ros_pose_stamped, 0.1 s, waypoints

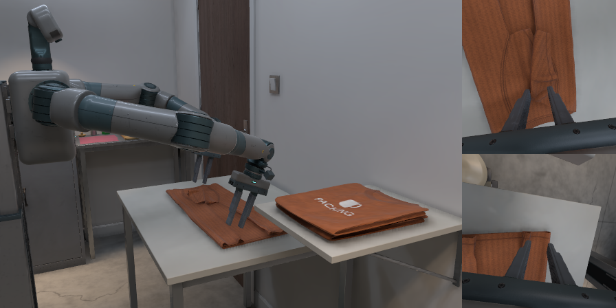R 593 -364 878, -38 0 -93, -92 4 38, 36. L 658 165 875, -27 0 -96, -96 0 27, 38. Base. Camera 61 -1531 1411, 40 89 -23, 91 -41 -1
right_pose: {position: {x: 0.5929, y: -0.3641, z: 0.8776}, orientation: {x: 0.679, y: -0.708, z: -0.135, w: 0.139}}
right_gripper: {position: 0.0361}
left_pose: {position: {x: 0.6577, y: 0.1650, z: 0.8751}, orientation: {x: 0.701, y: -0.700, z: -0.096, w: 0.097}}
left_gripper: {position: 0.0376}
base: {forward: 0.0000, left: 0.0000, turn_left: 0.000}

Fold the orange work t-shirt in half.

right_pose: {position: {x: 0.5821, y: -0.3383, z: 0.9139}, orientation: {x: 0.648, y: -0.759, z: -0.047, w: 0.052}}
right_gripper: {position: 0.0391}
left_pose: {position: {x: 0.6459, y: 0.1609, z: 0.8970}, orientation: {x: 0.705, y: -0.706, z: -0.041, w: 0.045}}
base: {forward: -0.0001, left: 0.0000, turn_left: 0.000}
